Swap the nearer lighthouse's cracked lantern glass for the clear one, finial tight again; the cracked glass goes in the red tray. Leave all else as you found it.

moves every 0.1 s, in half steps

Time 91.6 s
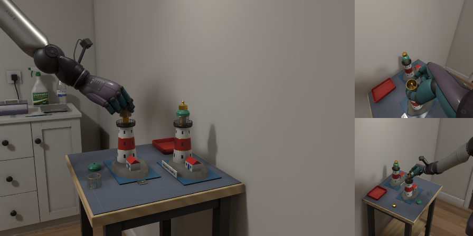C513 R463542469537573557584500446017t515525624i515569625m506544565r490541558l479541553e358444455

R502428502
R508448512
R523470532
R539488553
R554506571
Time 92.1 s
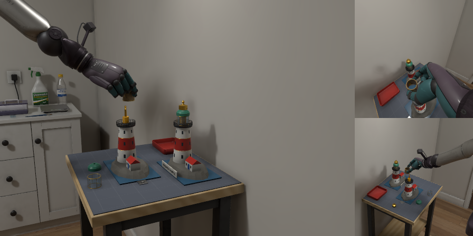C513 R466532473537573557584500446017t515525624i515569625m506544565r490542558l478541552e355441451

R564528581
R564552585
R562572583
R558586577
R556594575
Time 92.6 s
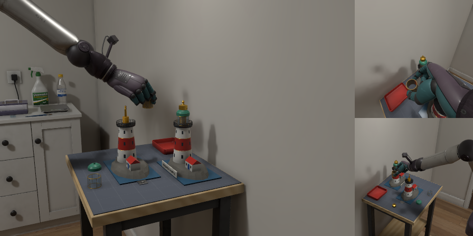C513 R479543490537574557584500446017t515525624i515569625m506544565r490542558l478541552e366453465

R556598573
R556598573
R554596573
R551592569
R545582561
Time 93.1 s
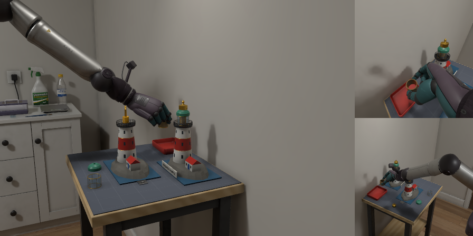C513 R490562505537573557584500446017t515525624i515569625m506544565r490542558l478541552e376473479

R535564547
R523544532
R512522516
hold
hold
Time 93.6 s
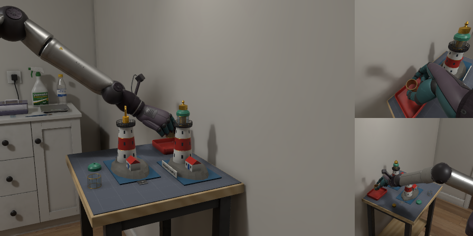C513 R495571512537573557584500446017t515525624i515569625m506544565r490542558l478541552e380485484

hold
R498498498
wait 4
R500496498
hold
hold
R500516498
R498534498
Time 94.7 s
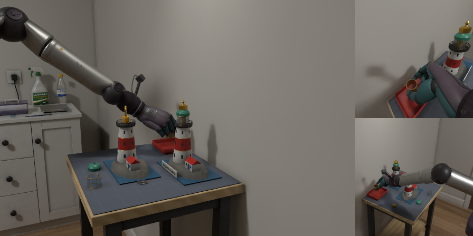C513 R495572512537573557584500446017t515525624i515569625m506544565r490542558l478541552e380485484

R498548498
R498546500
R500536500
R500526498t500505499i500495499
Rt500502500i500498500
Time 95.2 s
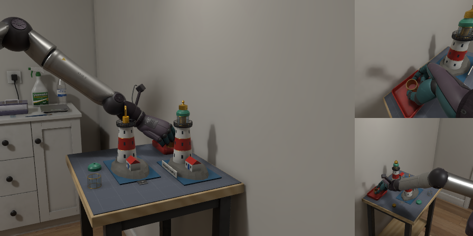C513 R495580512537573557584500446017t515525624i515569625m506544565r490542558l478541552e381492486

R498508496t500499500i500501500
Rt500497500i500503500
Rt500495500i500505500
Rt500492500i500509500m500499504r500498503l500498503
Ri500507500m500500506r501497504l501498504
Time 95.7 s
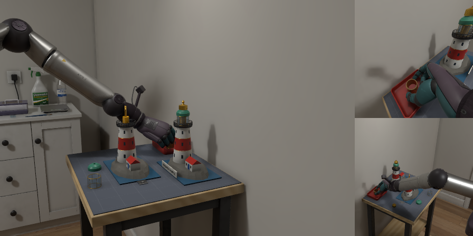C513 R495581512537573557584500446025t515519624i515575626m506544565r490541558l478541553e381493487

Ri500504500m500500506r500499506l501497505
Rm500500506r500500504l500500507
Rr500501503
Rr500500502l500501505
Rr500500502
hold
